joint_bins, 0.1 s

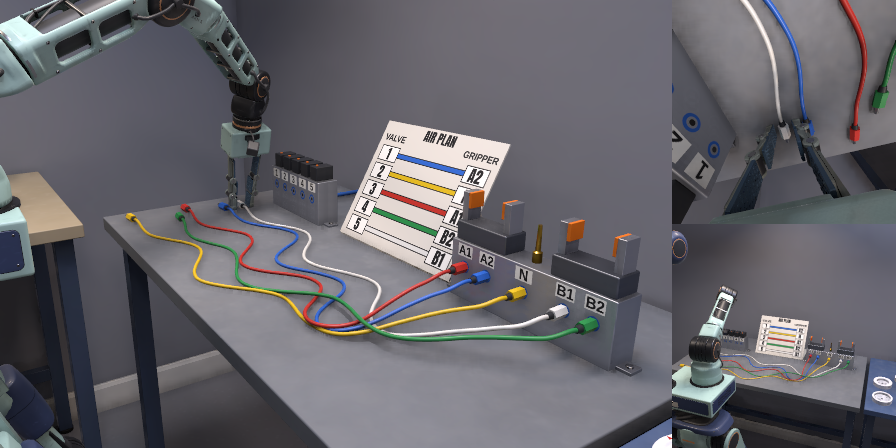R joints -8 61 29 71 -15 47 -59, 593 325 24, 0 26 -96, -100 -1 0, 30. Torso joints 393. Base. Camera 19 -992 422, 51 80 -31, 84 -54 0

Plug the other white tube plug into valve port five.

128 128 128 128 128 128 128 0 128 128 128 128
